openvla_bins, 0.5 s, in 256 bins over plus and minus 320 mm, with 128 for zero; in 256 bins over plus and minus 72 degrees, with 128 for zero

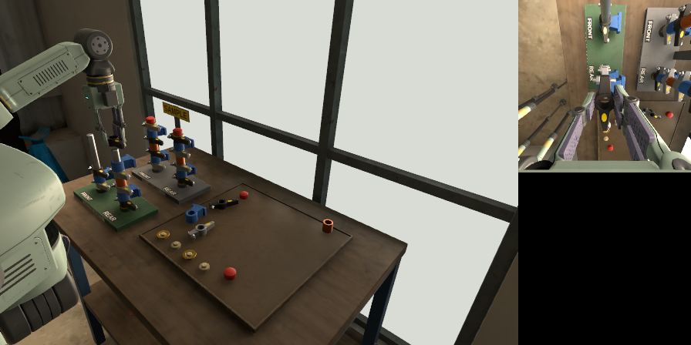R -411 -98 935, -2 88 47, 67 -34 66, 30. Base. Camera 1443, 2 -88 -47

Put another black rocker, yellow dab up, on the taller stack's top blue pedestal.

128 136 132 128 128 128 42 128 128 128
